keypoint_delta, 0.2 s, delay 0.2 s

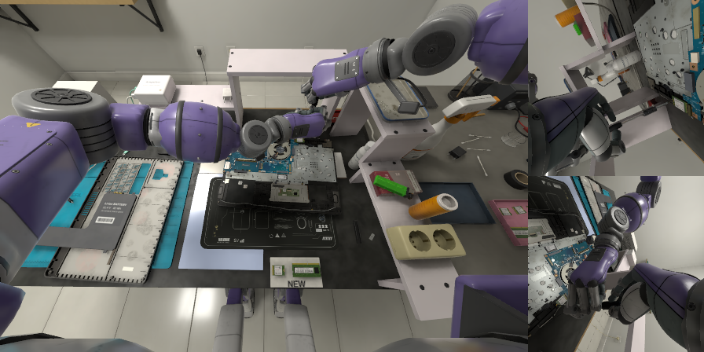R 133 299 375, -2 81 59, -100 0 -4, 6, tips 14 37 123, 24 56 125, 5 59 125, -10 43 55. L 139 361 389, 33 21 92, -94 4 33, 8, tips 17 -30 106, 18 -64 108, 7 -43 74, -10 -40 66. Base. Head 0 63. Camera 502, 0 89 46, 100 0 0

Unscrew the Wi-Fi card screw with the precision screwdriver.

R511504502477499500489500495t503519493i498490496m500489495r500500500 L500501500t500500500i500500500m500500500r500500500 B500500500 E500499
